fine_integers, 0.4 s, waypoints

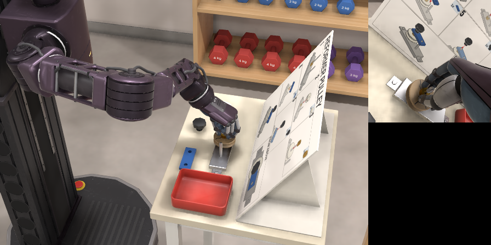R 495 -63 51, 2 0 -100, 100 -5 2, 12, tips 13 26 105, 20 50 106, 5 51 106, -8 34 55, -18 33 50. Base. Camera 643 -1116 1063, -17 72 -68, 98 21 -3
49466,-6298,5125,22635,21542,218,1210,1307,2592,10509,2010,5001,10608,494,5122,10615,-832,3378,5548,-1782,3291,4992,0,0,0

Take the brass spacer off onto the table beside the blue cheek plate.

49498,-6365,5367,22638,21543,233,0,1311,3411,10248,1905,4306,10374,493,4509,10312,-831,3379,5207,-1692,3294,4730,-3,-1,-3
